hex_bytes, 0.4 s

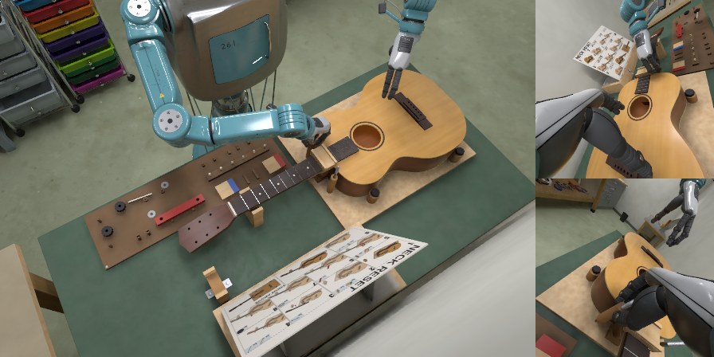R 133 960 602, -4 100 1, 87 3 49, 12, tips 15 32 124, 24 58 126, 6 61 125. L 352 861 752, 0 100 0, 23 0 97, 96, tips 15 12 123, 21 -106 124, 4 -106 125. Base. Camera 1089, 0 89 45, 100 0 0

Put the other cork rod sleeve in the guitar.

7FF80283E800800800FFF8017DB81680781780380181980B800800800800800800000800800800800800800800800800800800800
